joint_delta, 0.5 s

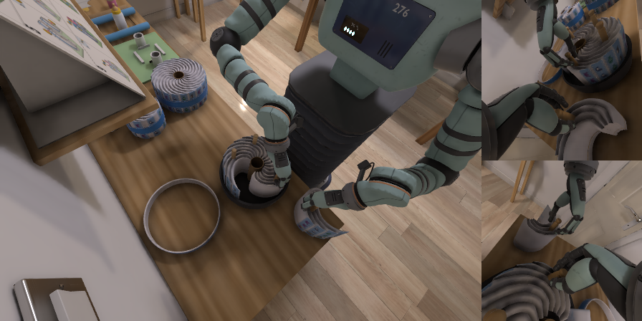R joints 55 22 -67 100 66 -73 39, 378 80 853, -4 -6 -100, 40 91 -7, 10, tips 13 27 105, 20 50 105, 6 50 105. L joints -1 22 -6 128 66 -103 17, 353 210 847, -4 4 -100, -80 60 6, 24, tips 13 -22 105, 20 -59 105, 5 -58 105. Torso joints 285. Base. Camera 651 187 1424, -34 -33 -88, -78 63 6

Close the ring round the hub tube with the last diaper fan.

R532541552553562441564544t500478500i500523500m500522500 L498499499497496503498484t500491500i500507500m500509500 B500500500
